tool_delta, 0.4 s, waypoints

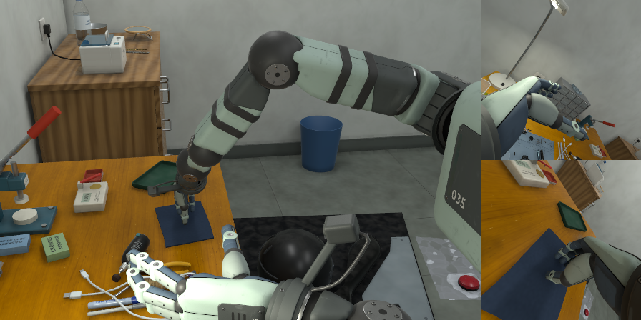R -128 608 964, -1 100 0, -25 -1 97, 29, tips 13 19 105, 18 60 106, 2 61 107, -11 61 103. L -55 294 406, -45 -3 89, 89 -4 45, 81, tips 13 10 103, 18 -89 104, 3 -89 105, -11 -90 102. Camera 628, 0 44 90, 100 0 0

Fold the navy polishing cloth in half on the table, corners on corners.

R500498498500500498511t500494500i499505500m502504499r501505499 L500500500
